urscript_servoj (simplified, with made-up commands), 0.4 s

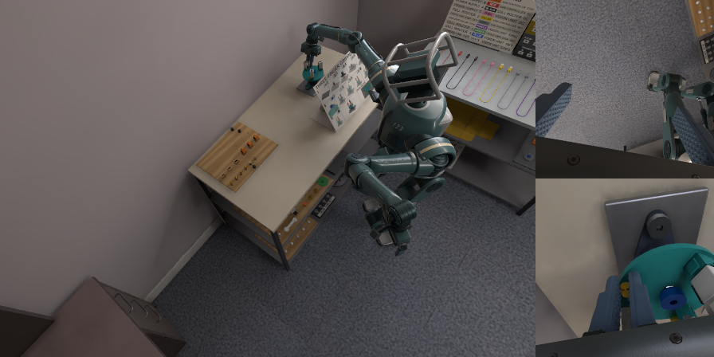R joints 84 88 -104 34 124 -82 -102, 271 -751 108, 21 21 -95, -69 72 0, 11. L joints 104 -7 62 100 69 115 79, 314 475 379, 0 0 -100, 0 -100 0, 110. Torso joints 372. Base. Camera 650 829 1548, 2 -52 -85, -97 21 -15
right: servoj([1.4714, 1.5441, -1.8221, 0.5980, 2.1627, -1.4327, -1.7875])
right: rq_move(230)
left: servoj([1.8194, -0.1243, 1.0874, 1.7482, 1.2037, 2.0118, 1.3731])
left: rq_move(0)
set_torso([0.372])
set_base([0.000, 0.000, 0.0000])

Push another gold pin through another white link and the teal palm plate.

right: servoj([1.4880, 1.5812, -1.8010, 0.6947, 2.1256, -1.3998, -1.6796])
right: rq_move(239)
set_base([0.000, 0.000, -0.0001])
